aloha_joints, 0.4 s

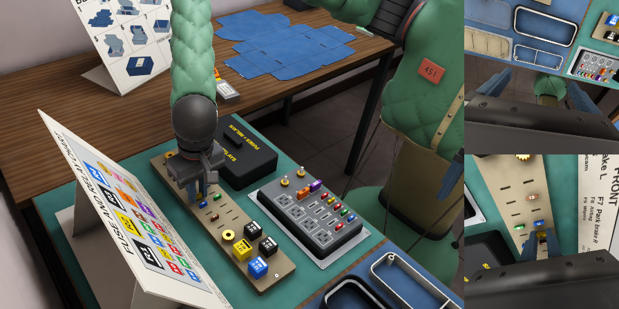R joints 114 36 -123 102 -74 69 -32, 788 -162 40, 0 -1 -100, 100 -2 0, 18. L joints 116 60 -92 120 -69 101 -118, 615 283 278, 0 0 -100, 0 -100 0, 110. Torso joints 465. Camera 1098 324 686, -47 -57 -68, -79 61 3
[2.024, 1.050, -1.608, 2.091, -1.201, 1.762, -2.068, 1.00, 1.997, 0.632, -2.147, 1.778, -1.291, 1.210, -0.551, 0.16, 0.465]

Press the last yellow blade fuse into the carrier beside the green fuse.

[2.023, 1.051, -1.608, 2.092, -1.202, 1.761, -2.068, 1.00, 2.041, 0.594, -2.124, 1.850, -1.264, 1.218, -0.455, 0.09, 0.466]
